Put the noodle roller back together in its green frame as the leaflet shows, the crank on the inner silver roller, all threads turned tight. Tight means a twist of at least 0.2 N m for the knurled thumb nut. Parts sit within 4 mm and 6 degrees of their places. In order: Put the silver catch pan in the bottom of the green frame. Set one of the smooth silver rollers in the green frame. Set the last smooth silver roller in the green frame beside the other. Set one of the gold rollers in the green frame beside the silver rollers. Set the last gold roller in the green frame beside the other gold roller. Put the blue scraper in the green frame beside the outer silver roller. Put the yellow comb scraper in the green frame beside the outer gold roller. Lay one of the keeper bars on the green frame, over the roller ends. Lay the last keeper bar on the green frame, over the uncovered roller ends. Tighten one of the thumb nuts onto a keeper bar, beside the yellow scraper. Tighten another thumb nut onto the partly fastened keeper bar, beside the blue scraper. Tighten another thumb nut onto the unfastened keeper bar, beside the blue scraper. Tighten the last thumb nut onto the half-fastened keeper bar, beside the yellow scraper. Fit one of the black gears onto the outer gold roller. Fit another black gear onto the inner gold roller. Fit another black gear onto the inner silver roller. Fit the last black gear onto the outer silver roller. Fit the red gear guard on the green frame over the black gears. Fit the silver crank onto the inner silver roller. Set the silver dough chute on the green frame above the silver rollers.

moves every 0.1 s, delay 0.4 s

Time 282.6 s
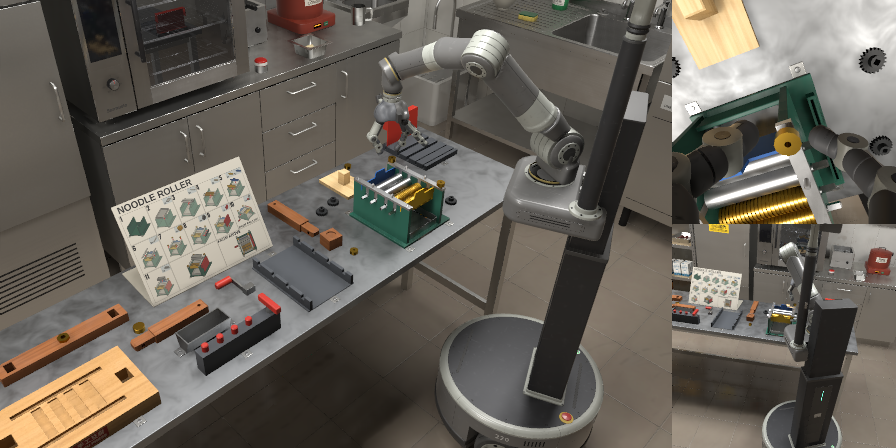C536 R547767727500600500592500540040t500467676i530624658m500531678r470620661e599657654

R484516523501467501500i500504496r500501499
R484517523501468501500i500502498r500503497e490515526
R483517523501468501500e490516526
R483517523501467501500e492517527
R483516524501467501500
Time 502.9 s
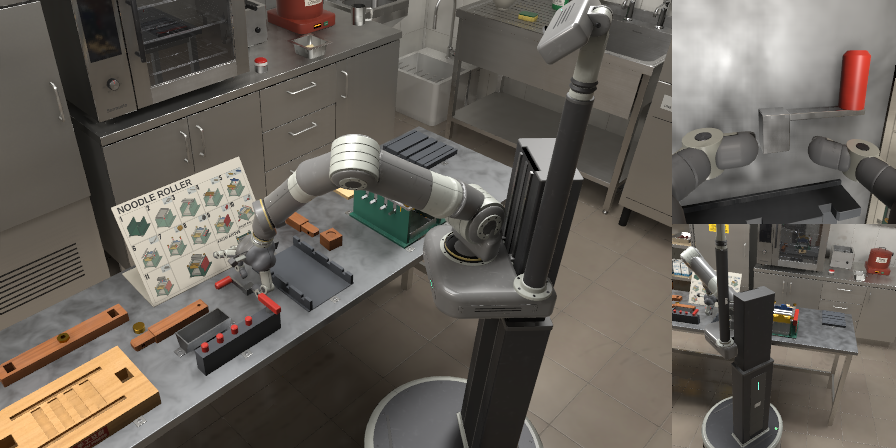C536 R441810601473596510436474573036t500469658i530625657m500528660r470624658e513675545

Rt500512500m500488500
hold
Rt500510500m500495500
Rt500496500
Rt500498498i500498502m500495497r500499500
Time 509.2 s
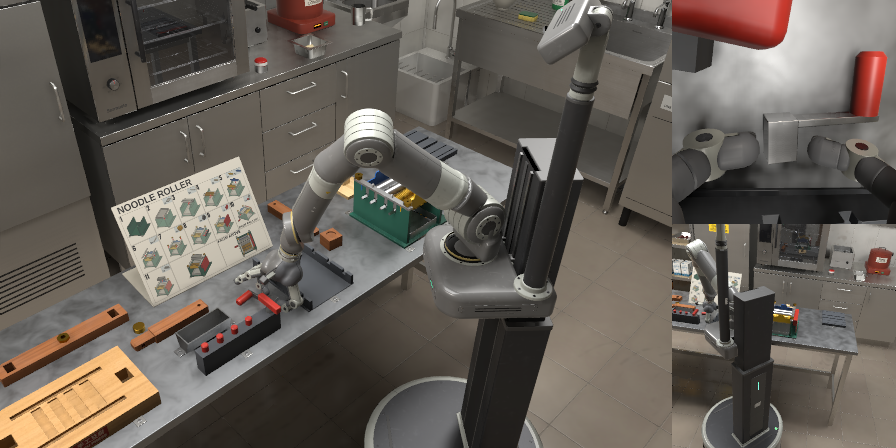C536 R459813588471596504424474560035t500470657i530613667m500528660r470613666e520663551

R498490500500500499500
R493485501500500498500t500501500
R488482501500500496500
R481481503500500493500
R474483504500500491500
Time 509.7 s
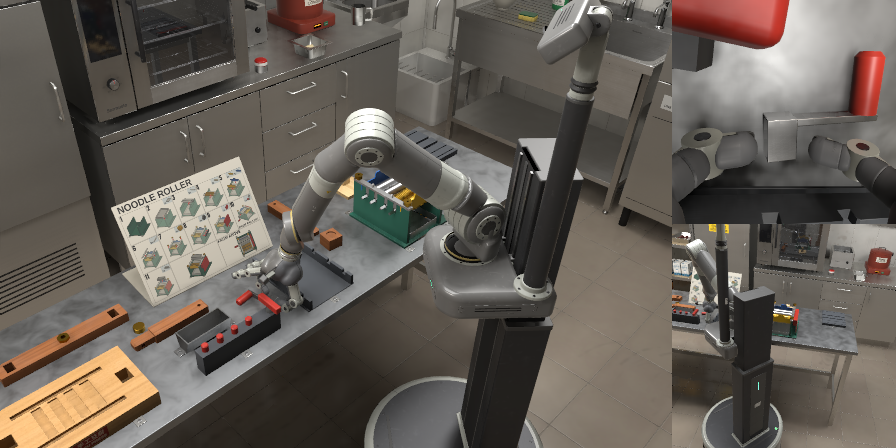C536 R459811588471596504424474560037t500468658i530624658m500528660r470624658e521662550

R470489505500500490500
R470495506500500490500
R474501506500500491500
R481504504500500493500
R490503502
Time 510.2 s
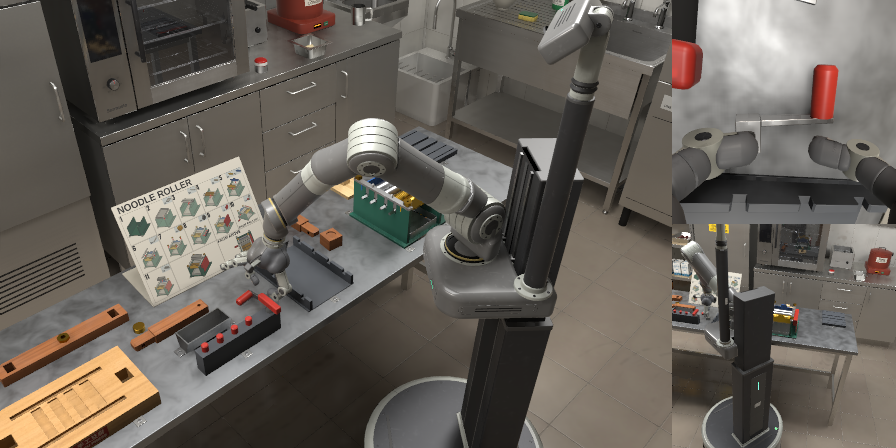C536 R449802589482598504422483560036t500469658i530624657m500528660r470624657e518669542

R497501500
hold
hold
hold
hold
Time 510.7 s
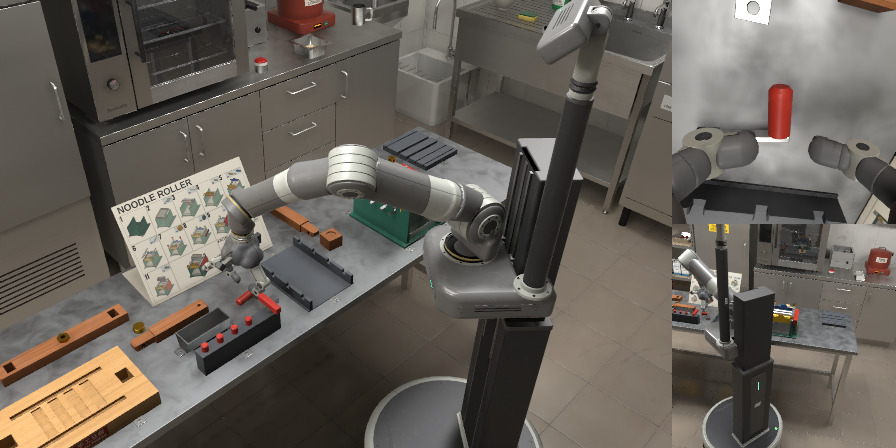C536 R439803591495600504420494560036t500469658i530624657m500528660r470624657e511679542

hold
hold
R501509500
R501519500500500499500
R500524500e491516500
R499523500e492515499
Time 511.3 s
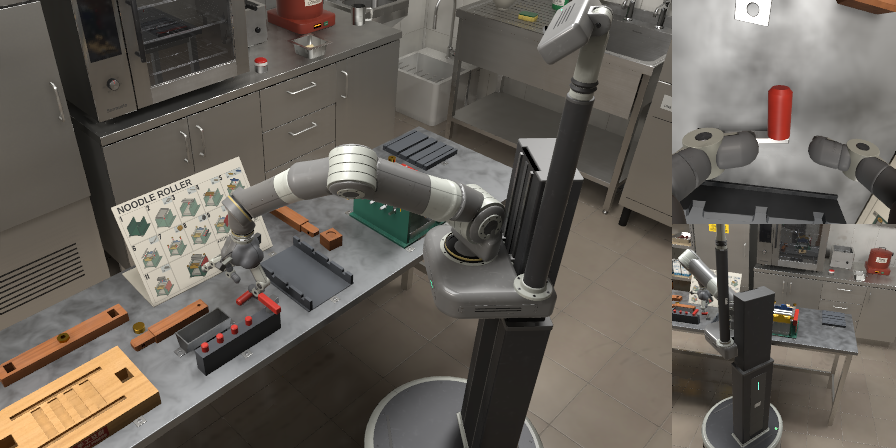C536 R439803591494600504420493560036t500469658i530624657m500528660r470624657e511679542

R500517500e494510500
R501511501e496506501
R501505501e499502501
R501502500e500501500
hold
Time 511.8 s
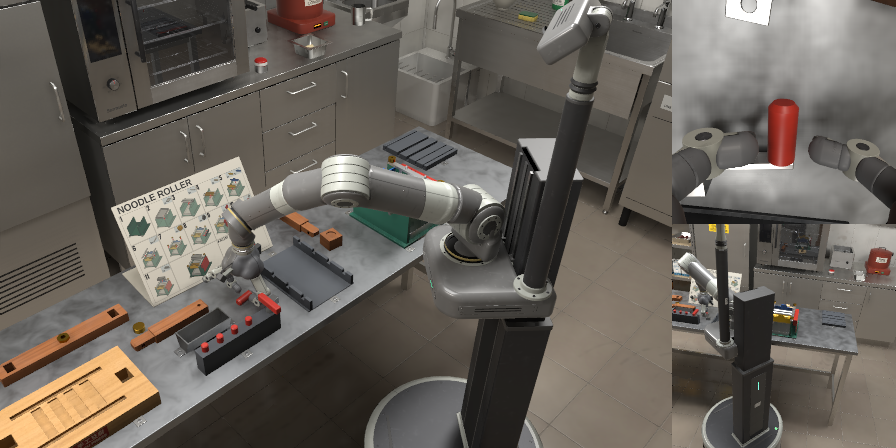C536 R439813591496600504420494560036t500469658i530624657m500528660r470624657e508685542

Rt500504500m500496500
Rm500495500
Rt500504500m500495500
Rt500503500m500495500
Rt500503500m500495500
Rm500495500
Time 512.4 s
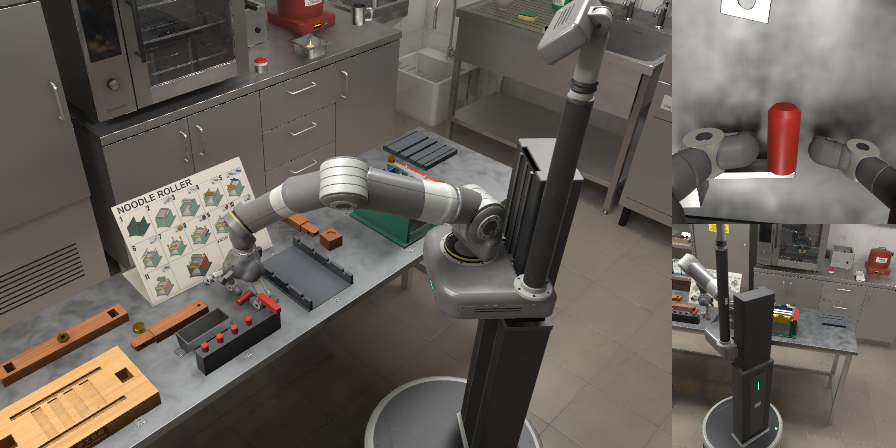C536 R439815591495600504420494560035t500470658i530624657m500528660r470624657e507686543

Rt500503500m500495500
Rt500503501m500499500
Rt500504501m500501500
Rt500501499i500499501m500495497
Rt500506496i500494505m500485492r500494505
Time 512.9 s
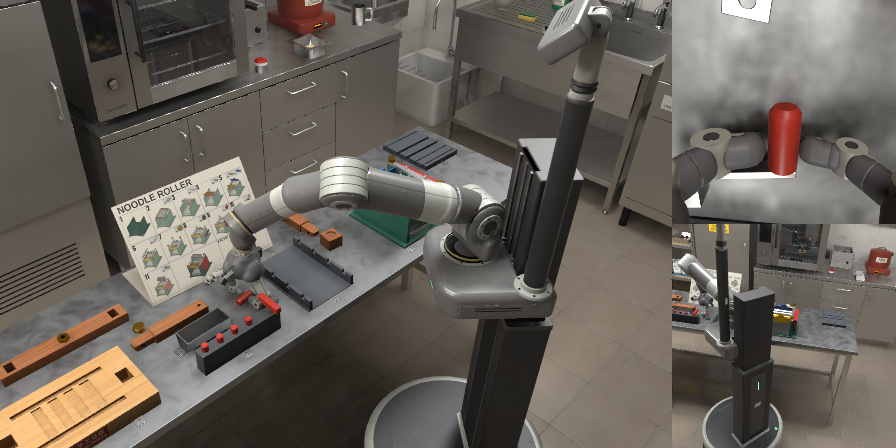C536 R439815591495600504420494560022t500475657i530624657m500520660r470624657e507686543

Rt500511493i500493506m500477487r500493506
Rt500512493i500492506m500477487r500492506
Rt500514494i500492506r500492506
R500499500i500492506m500478488r500492506
R500495500i500492505r500492505
R500490500t500513493i500492505r500492505
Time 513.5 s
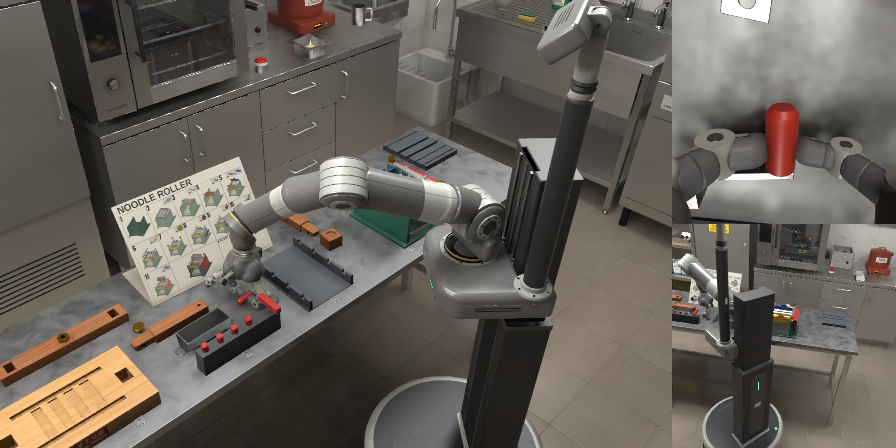C536 R439815591495600504420494560016t500477657i530619662m500516659r470619661e507686543

R500487500i500492505r500492505
R500487500i500492505r500492505
R500488500i500492505r500492505
R500489500i500492504r500493504
R500492500
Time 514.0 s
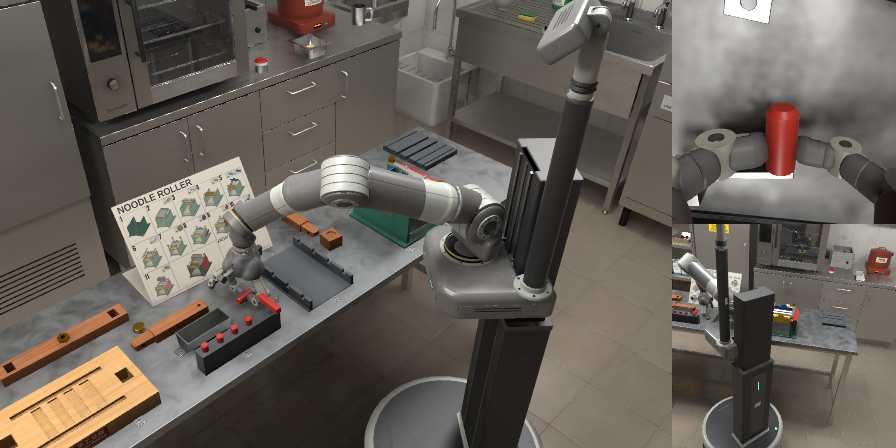C536 R439812591495600504420494560015t500478657i530606670m500516659r470606670e508684542

hold
Ri500498501
hold
R501498501
R506491507500500501500
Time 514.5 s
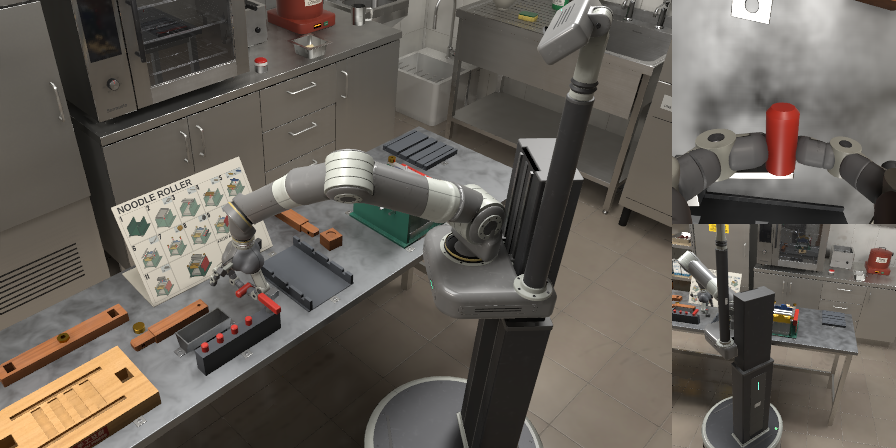C536 R439807591495600504420493560015t500478657i530596676m500516659r470598675e510681542

R512484515501501502500
R518479523503502502500
R523479528503502502500
R526481531504502503500e514478505
R529484535504502504500e514479506
R530487536504502504500e513480511
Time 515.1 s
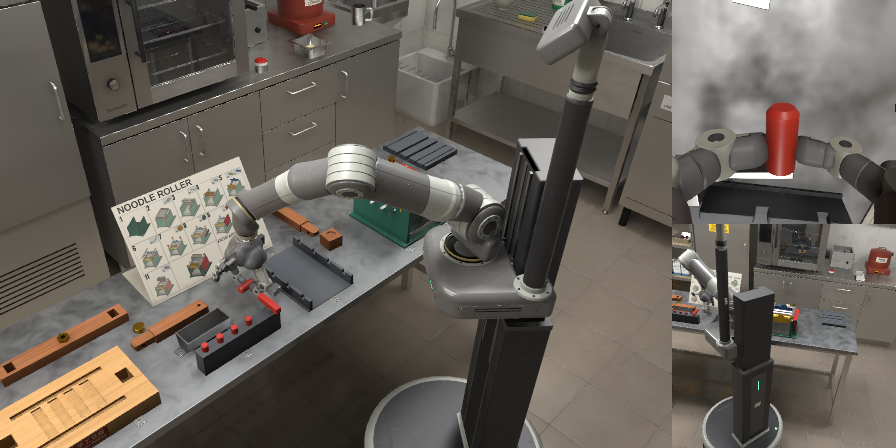C536 R442804594493600505421492560015t500478657i530595676m500516659r470597676e512678543

R531489538505503504500
R531490538505503504500
R531490538505502504500
R531490538505502504500
R531491538504503504500
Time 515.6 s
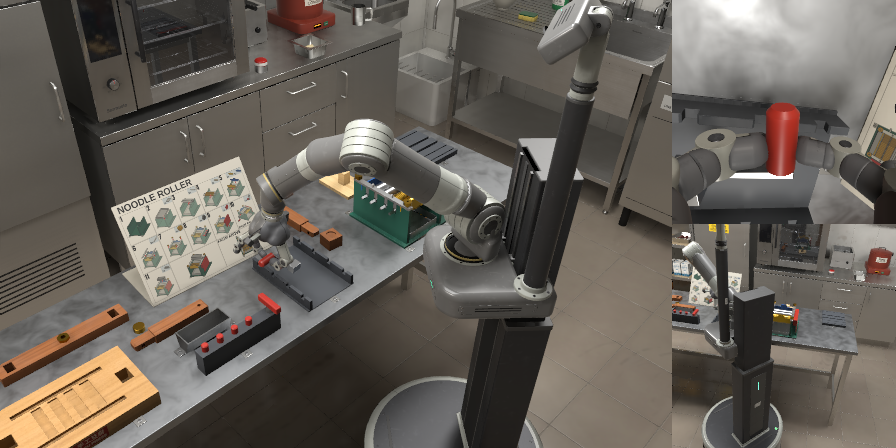C536 R456794612486598512424482562015t500478657i530595676m500516659r470597676e519665548

R532491537504503504500
R532490537504502504500
R531490537504502504500
R531490538505503504500e523484534
R531490538505503504500e523486532
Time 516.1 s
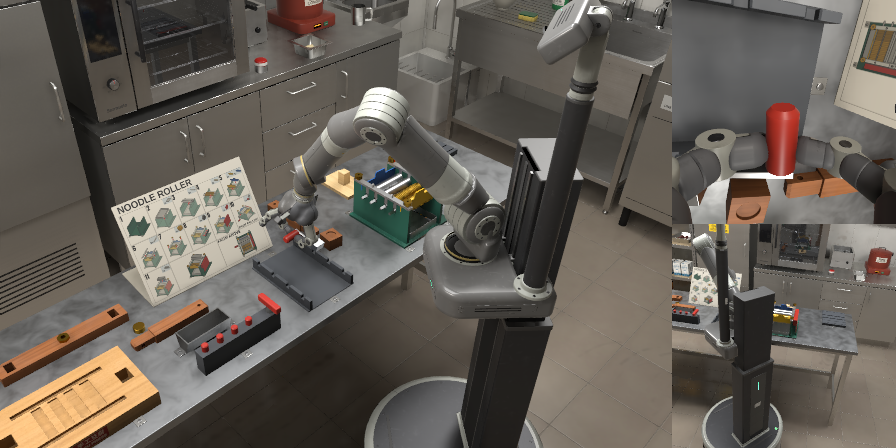C536 R473789633478595521429470564015t500478657i530595676m500516659r470597676e527654561

R531490537504502505500e520490527
R531492537504502505500e519493525
R530493535504502504500
R527495532503502503500
R523498526502501503500
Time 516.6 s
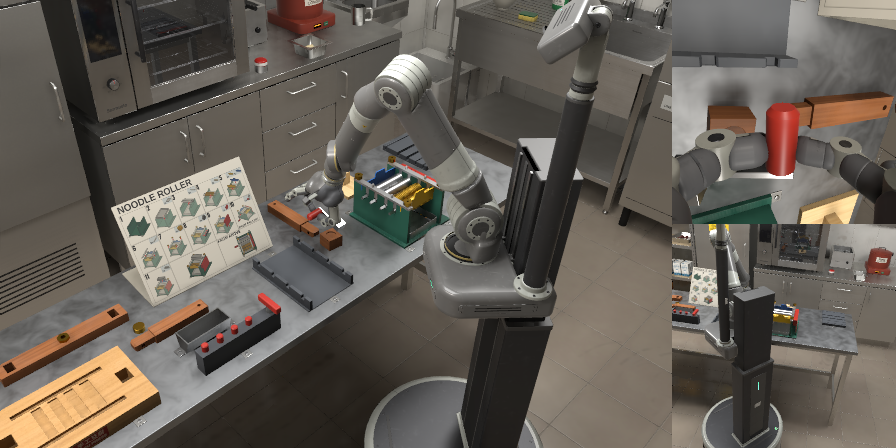C536 R491783657471591531436457564015t500478657i530595676m500516659r470597676e542643582

R517502519
R512503513501500501500
R507502507
hold
hold
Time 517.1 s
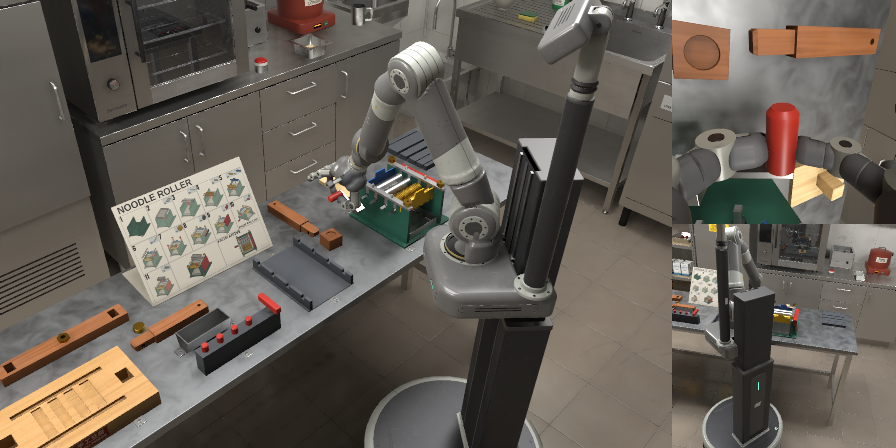C536 R505781673466587536441450563015t500478657i530595676m500516659r470597676e547642591

hold
R501499500
R502499501
R503500502
R504500503500501499500
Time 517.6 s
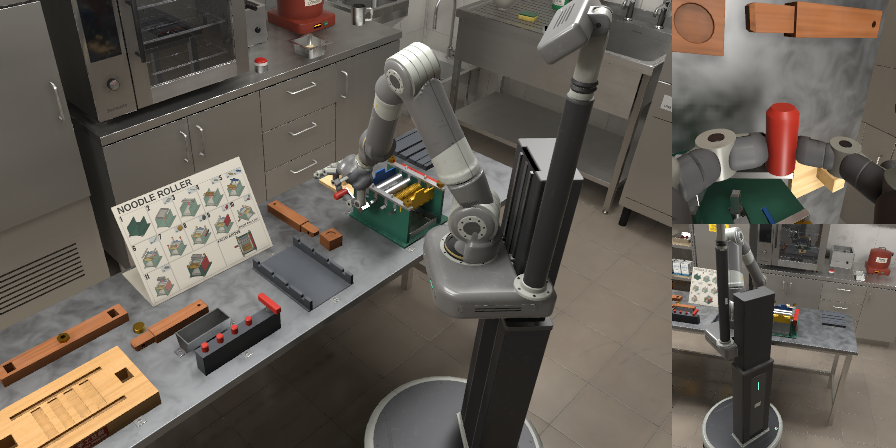C536 R508782676465586537441449563015t500478657i530595676m500516659r470597676e545643593

R504499503t500514492m500479489r500499500
R504499502
R504499502
R504500503r500498500
R504500504
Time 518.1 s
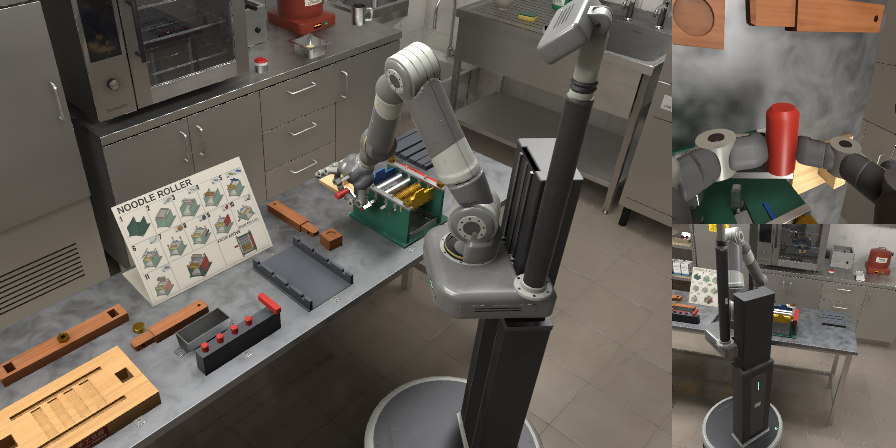C536 R509782678466586537441449563015t500478657i530595676m500516659r470597676e545643593

R504500504
R505499503
R505499503
R504500503
R504500503
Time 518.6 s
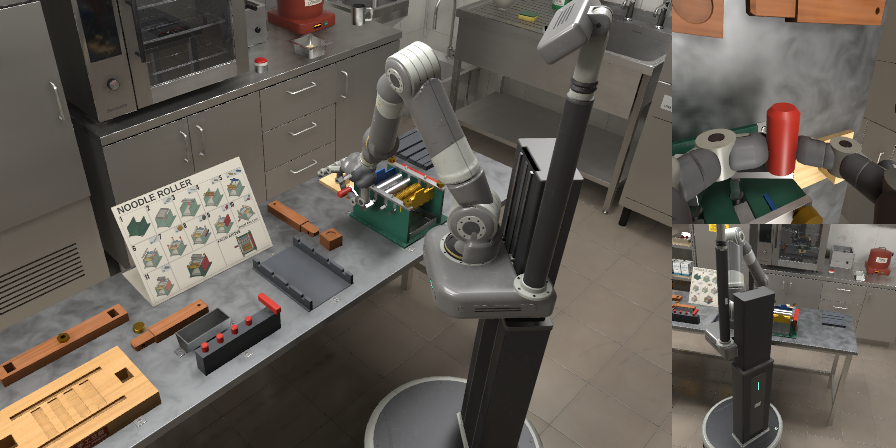C536 R511781679466586537441449563015t500478657i530595676m500516660r470594676e546643594

R504499503
R504499503
R503500502
hold
hold
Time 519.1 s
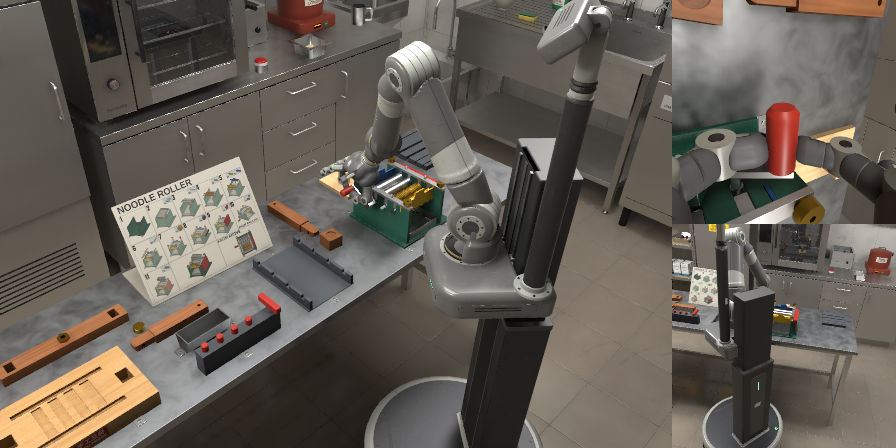C536 R514781681466586537441449563015t500478657i530595676m500516660r470594676e546643596

hold
R499502500497500497500t500511494i500499500m500483492
R498504502494500494500t500509495m500487494r500500501e489506502
R497506503491500492500t500507496m500489496e475513498
R497508502490500490500t500506496m500491496e466520496
R497509502489500489500m500492497e466523499
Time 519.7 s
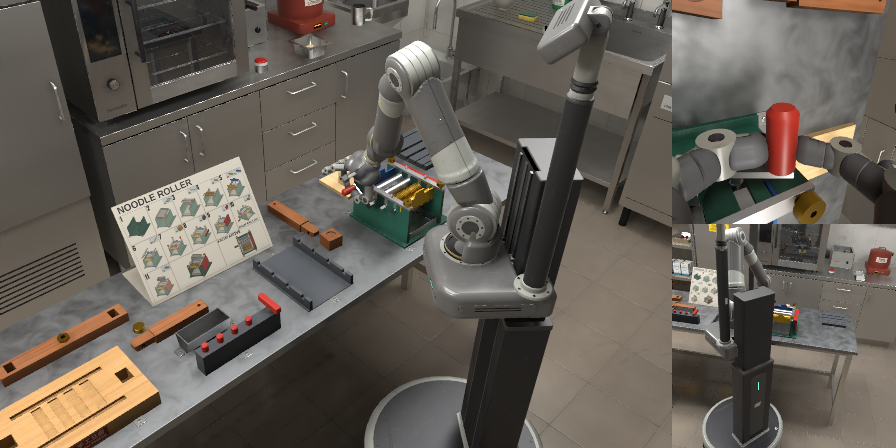C536 R514782682466586537441450563015t500478657i530595676m500516660r470594676e546644597

R498510502488500489500t500506497e468525505
R499511502488500488500t500506497m500493498
R500512501488500487500t500505497r500500499
R500513500491500488500m500494497
R501514500496500490500
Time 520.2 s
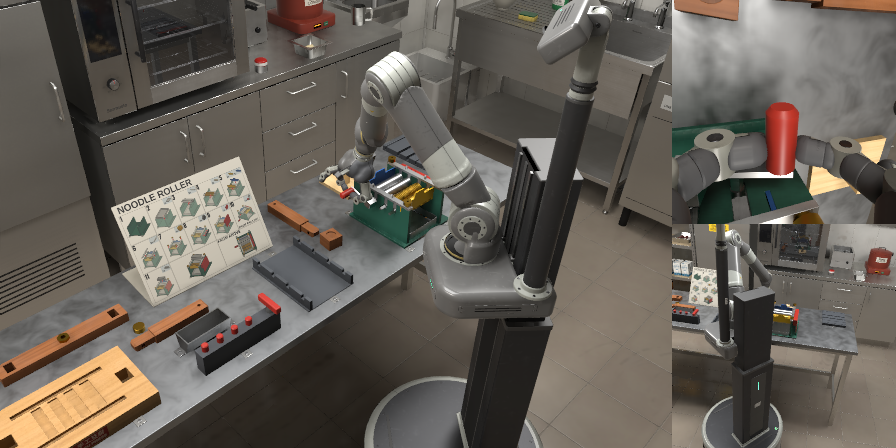C536 R513785683479595523435469570016t500477657i530594677m500517660r470594677e533651596

R502515498500500492500
R503516497503500493500t500504498m500493497
R503516496505500494500
R504515494506500494500
R505514493507500494500m500492496
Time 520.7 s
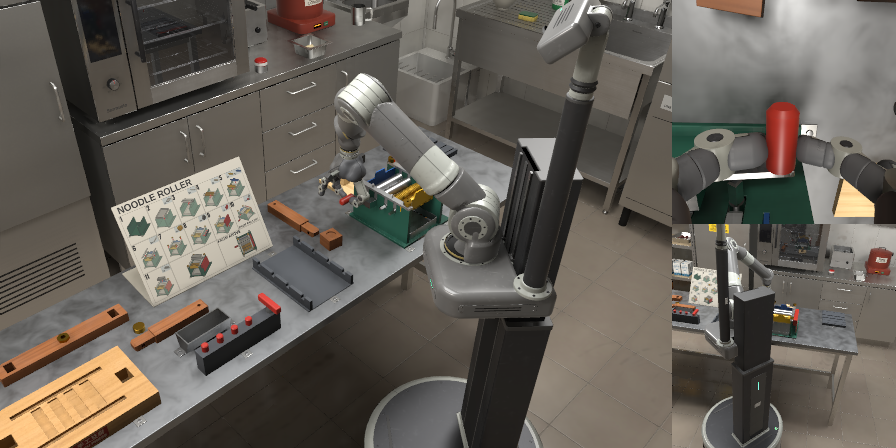C536 R513793683501600506432496573017t500477657i530594676m500518661r470594676e518666599

R506513493507500495500
R507513492506499496500
R508512491506499498500
R509511490505499500500
R509509489504499502500
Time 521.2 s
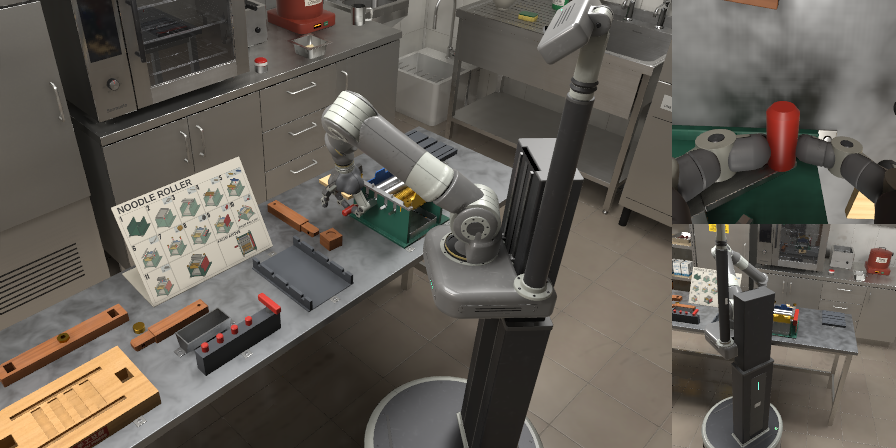C536 R516801681513598514432499573016t500478656i530594676m500518662r470594676e510673592

R510508488504498503500t500502501
R511506488504498504500e511485501
R511504489504499504500e512484503
R510502490503499503500m500491495e513485506
R507502493t500501500m500495497e511489505
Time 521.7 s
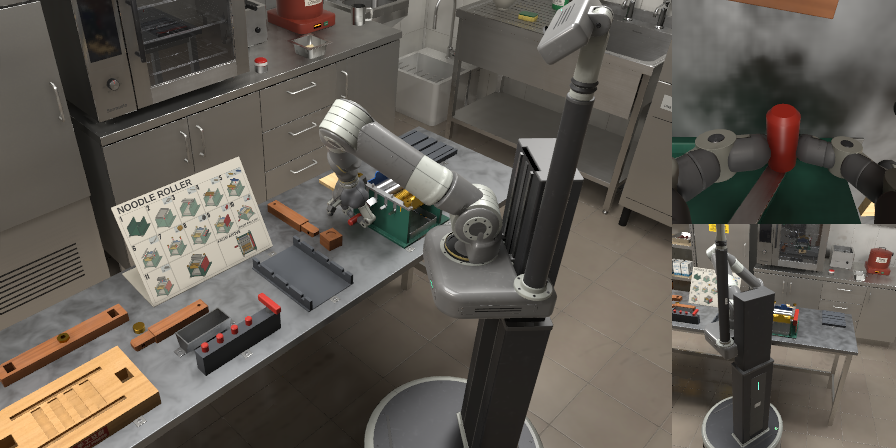C536 R521807676515596524431493572016t500478655i530594676m500518662r470594676e509674587

Rt500500499m500499500e505495503
Rt500499499m500502500
Rt500497500m500503500
Rt500496500m500504499
Rt500493501i500509496m500508499r500509496
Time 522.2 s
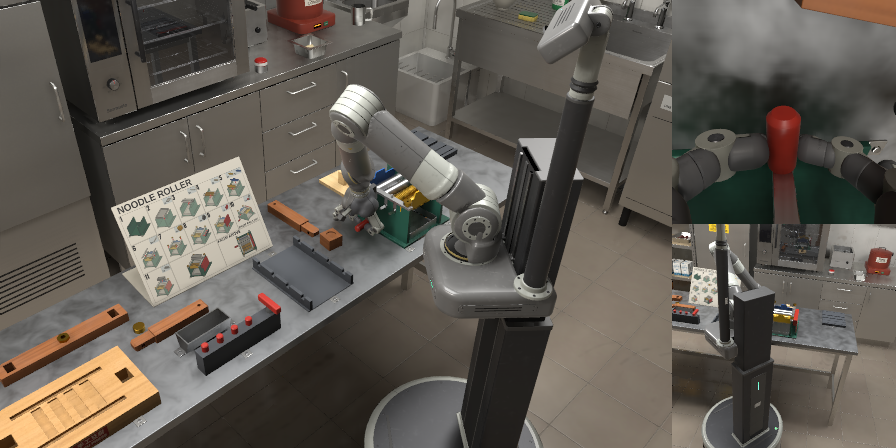C536 R526809671510595529429486569017t500478656i530594676m500518662r470594676e515666588

R500500500501500500500i500517491m500506499r500519490
Rt500497502i500520488m500503499r500518490
Rt500501501i500516490r500516490
Rt500502501i500514490r500513491
Ri500510492r500511492
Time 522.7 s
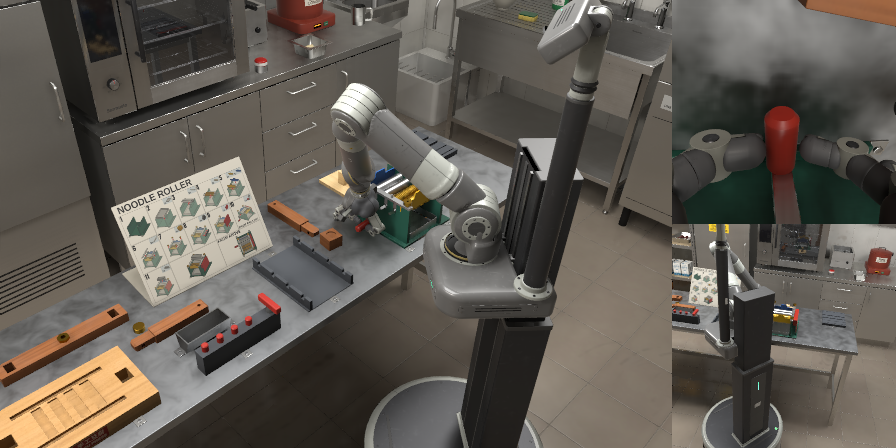C536 R526809671509595530430485569029t500473656i530598675m500525661r470598674e515666588

Ri500507494
Rr500503497
hold
Rr500502498
R498500498r500504496
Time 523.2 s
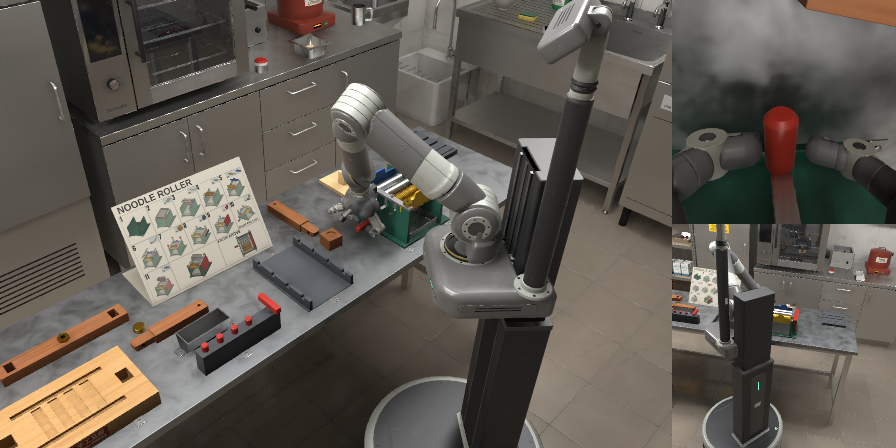C536 R526809671509595530429485569031t500472657i530621660m500526661r470623659e515666588

R494499494
R491496491r500504496
R489493490
R490489490r500504496
R491484492r500503497
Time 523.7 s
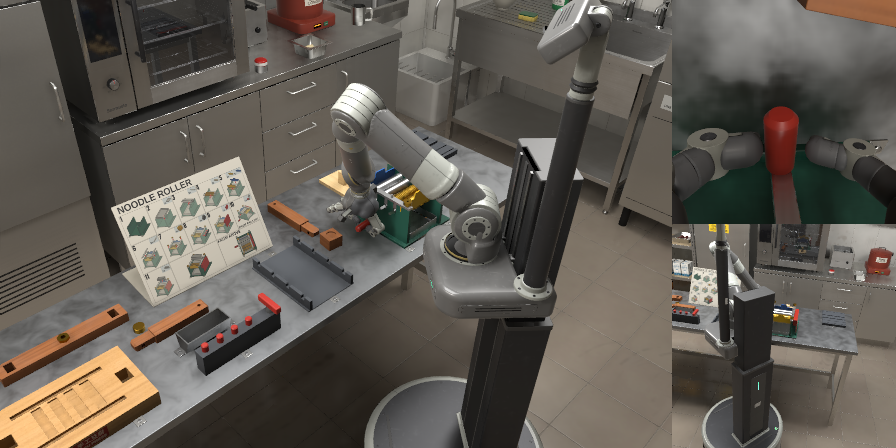C536 R526809670509595530429485569030t500472658i530624657m500526661r470622660e515666588

R494479494
R497477497
R499483499
R499492500r500503497
hold
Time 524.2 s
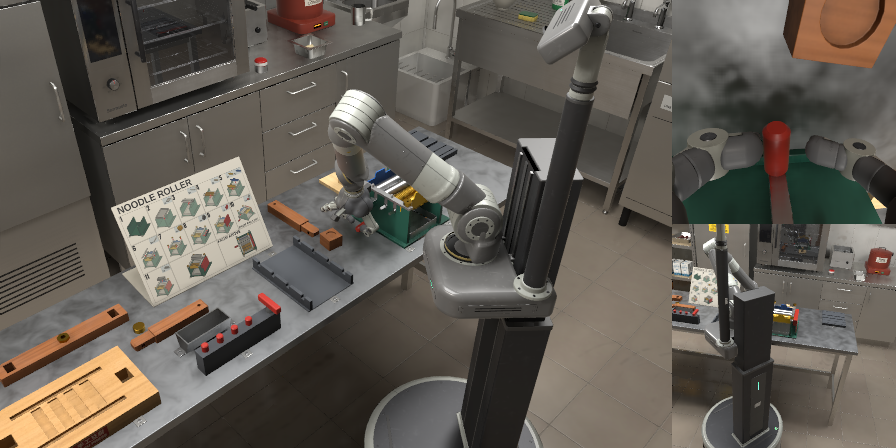C536 R521804665509595530429485569030t500472658i530624657m500526661r470622660e515665578

hold
Rr500503497
Rt500497503i500499501m500502502r500502498
Rt500485513i500491507m500515512r500497502
Rt500461521i500479515m500539519r500486509
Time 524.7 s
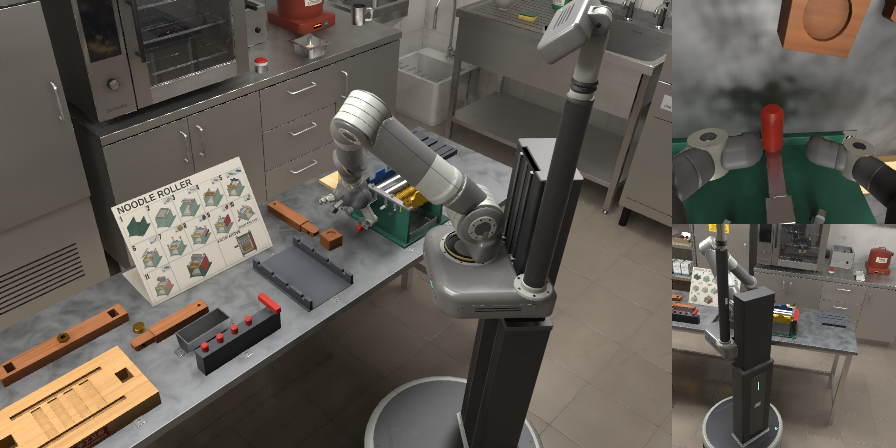C536 R520796664509595530429485569030t500472658i530624657m500526661r470620661e517662572

Rt500449517i500471518m500550516r500477513
Rt500450506i500475514m500544506r500483509
hold
Rt500483497m500513498r500494502
Rm500508498
Rt500498499
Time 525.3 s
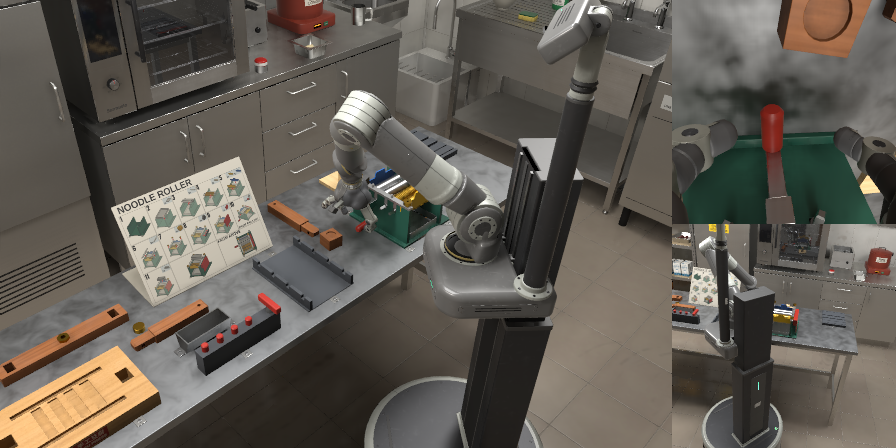C536 R520797664510595530429485569097t500441678i530606670m500561680r470604673e517663572

R496496496499497499500t500508499i500491500m500492499r500490500
R490489489498491498500t500511499i500487500m500488500r500487500
R482483481497485496500t500510499i500488500m500489500r500489500e510492478
R476481474496480495500t500509500i500489500m500489500r500489500e512491474
R471482469495476494500t500508500i500489500m500489500r500489500
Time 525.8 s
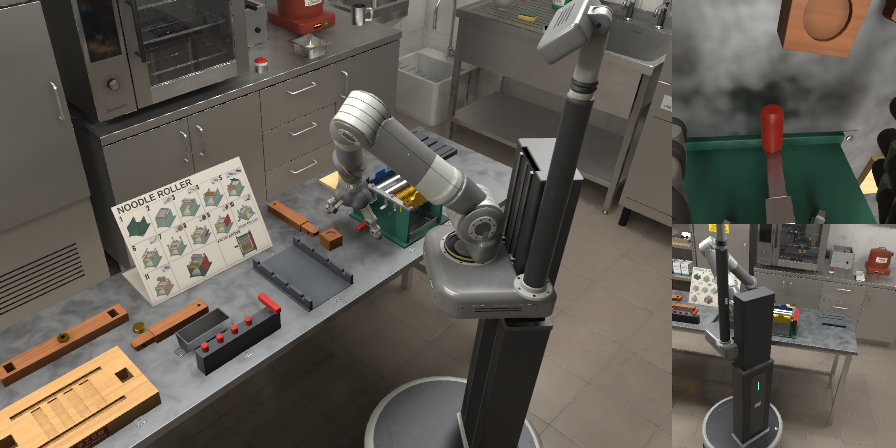C536 R520797664510595530429485569152t500408676i530591678m500590678r470591678e517663572

R468484466495474493500t500507500i500489500m500489500r500489500
R466487465495472493500t500507500i500489500m500489500r500489500
R465488464494471493500t500507500i500489500m500489500r500489500
R466489464494472493500t500507500i500488500m500489500r500489500
R465488465495472494500t500508500i500488500m500489500r500489500
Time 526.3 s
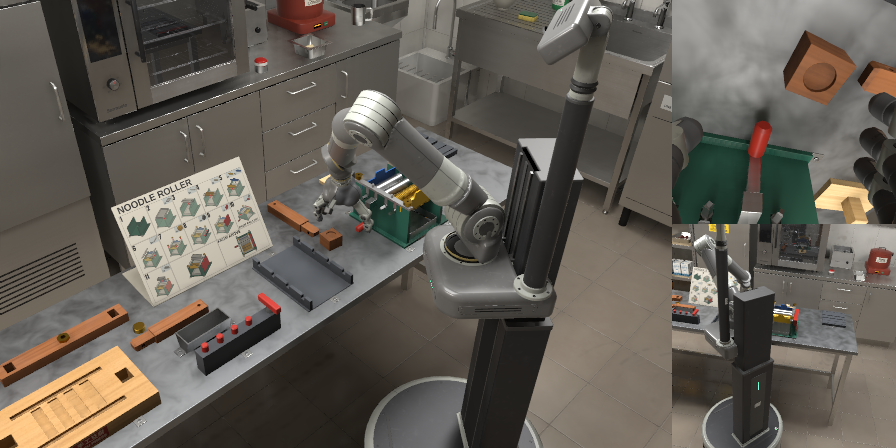C536 R509788653508596527411495545126t500422676i530573678m500572678r470573678e523657562

R465488464495471495500t500509500i500488500m500489500r500489500e509494495
R465489464494471495500t500510500i500495500m500490500r500489500
R466489464494471495500t500510499i500495500m500495500r500495500
R465488465495471496500t500511499i500496500m500496500r500496500
R466488465495471496500t500510500
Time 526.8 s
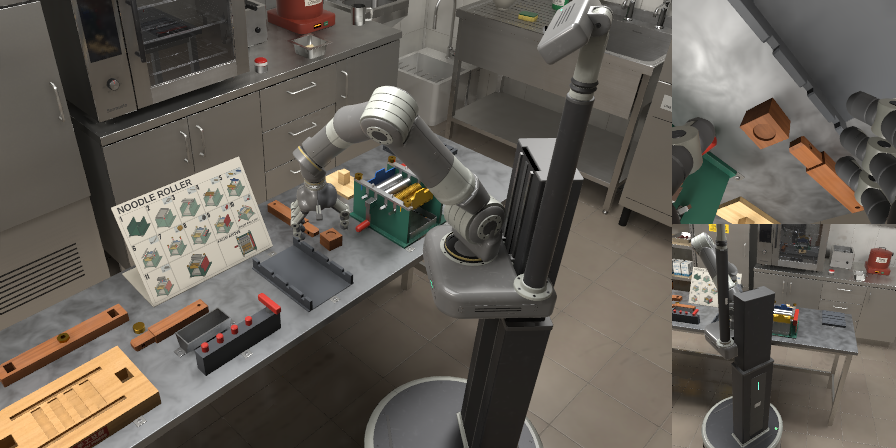C536 R490781633507597522401509492100t500432677i530555678m500556678r470556678e531652555

R466489464495471496500t500499500i500499500m500499500r500499500
R465490464495471497500t500505500i500495500m500496500r500495500e496503500
R465492464495471497500t500503500i500499500m500499500r500499500
R466497463495471497500t500505500
R466503465495471498500t500501500r500501500
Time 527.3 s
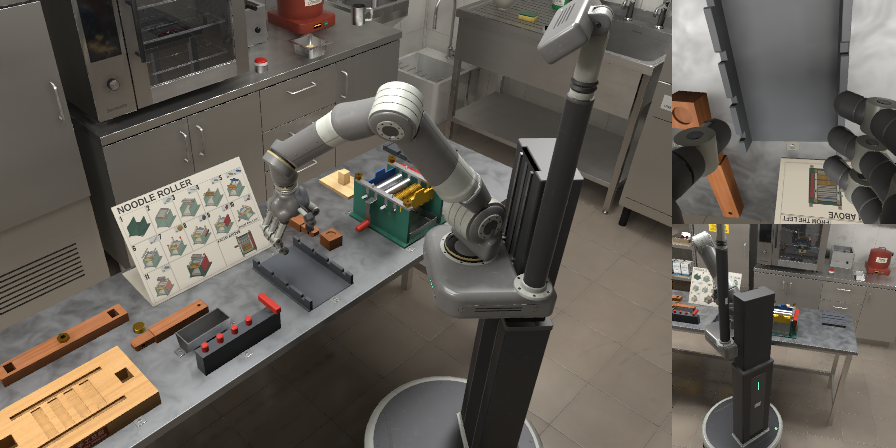C536 R471775613506599516422514439077t500446676i530547678m500546678r470547678e534650555

R466509465495471499500t500509499i500496499m500496499r500496499
R466514464495471499500t500503500i500501500m500501500r500501500
R466518464496471499500r500501500
R466519465496471500500e478522499
R466519465495471500500t500499500i500501500e478524499
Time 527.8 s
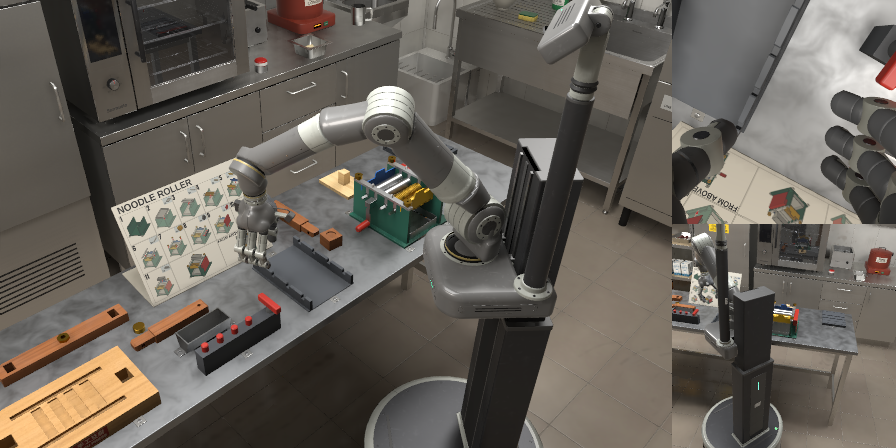C536 R452772593505599510468511406072t500450676i530545678m500545678r470545678e529653556

R467520465495471500500
R467520466496472501500
R468519467496473502500
R472517470497476502500
R477514477497480501500
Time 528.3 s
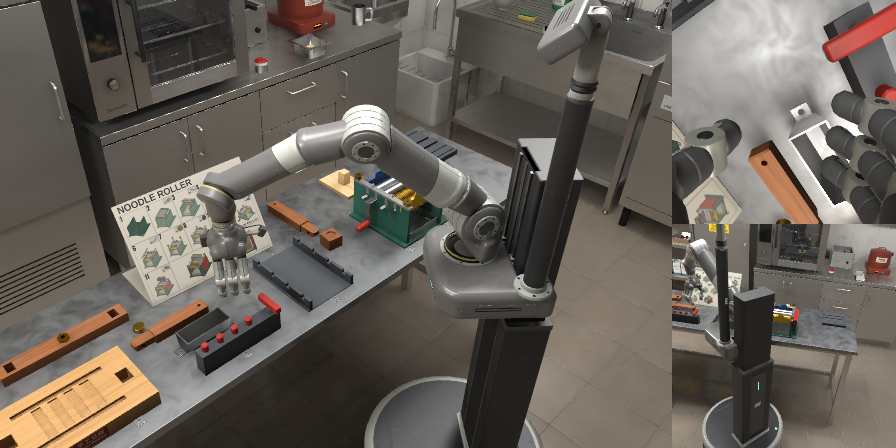C536 R434781573504600504524503403069t500453676i530545678m500545678r470545678e517665556

R484510484498487501500
R493504494499494502500
hold
R501499501
hold
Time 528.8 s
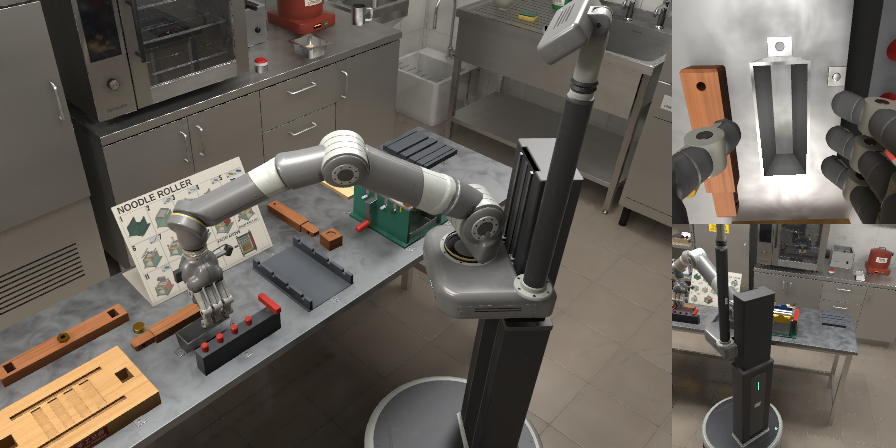C536 R418791555503600500567498426069t500452676i530545678m500545678r470545678e506680556

R499506500499501499500
R500515500498500498500
R500522501497500497500
R500524501497500497500
R500520501
